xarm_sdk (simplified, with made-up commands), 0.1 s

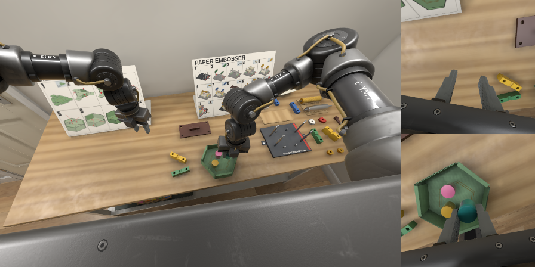R 364 -163 90, 1 0 -100, -17 -98 0, 30. L 506 188 146, 0 0 -100, -31 -95 0, 40. Base. Camera 118 -8 682, 53 -7 -85, -14 -99 0
right.set_servo_cartesian([363.7, -163.4, 90.0, 180.0, -0.4, -10.0])
right.set_gripper_position(229)
left.set_servo_cartesian([505.6, 188.4, 146.2, 180.0, -0.3, -18.1])
left.set_gripper_position(307)
base.move(0.0, 0.0, 0.0)

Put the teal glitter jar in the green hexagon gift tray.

right.set_servo_cartesian([355.4, -159.2, 81.9, 180.2, -0.4, -9.9])
right.set_gripper_position(193)
left.set_servo_cartesian([506.0, 187.6, 146.0, 180.0, -0.3, -18.1])
base.move(0.1, 0.0, 0.0)
